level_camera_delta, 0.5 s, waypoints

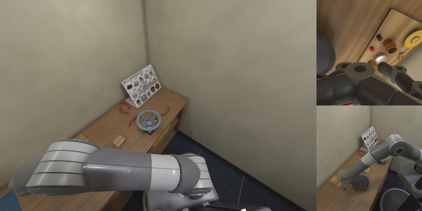R -559 754 194, -18 85 50, -93 -30 19, 12, tips 0 -12 164, 30 -53 60, 0 24 177, -30 -55 58. Base. Camera 864, 0 75 66, 100 0 0

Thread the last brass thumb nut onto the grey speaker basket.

R548476491500501499488t500502499i500500499m500497499r500500499 B500500500
